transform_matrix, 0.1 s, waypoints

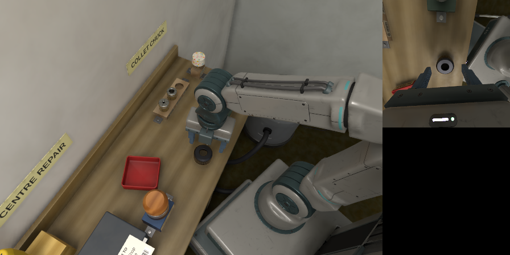R 308 104 70, 1 -1 -100, -86 -51 0, 73. Camera 94 375 695, 38 -37 -85, -66 -75 3
matrix: 0.505 -0.863 0.006 0.308 -0.863 -0.505 -0.006 0.104 0.008 -0.003 -1.000 0.070; gripper: 0.073

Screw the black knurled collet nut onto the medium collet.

matrix: 0.510 -0.860 0.007 0.304 -0.860 -0.510 0.000 0.112 0.004 -0.006 -1.000 0.066
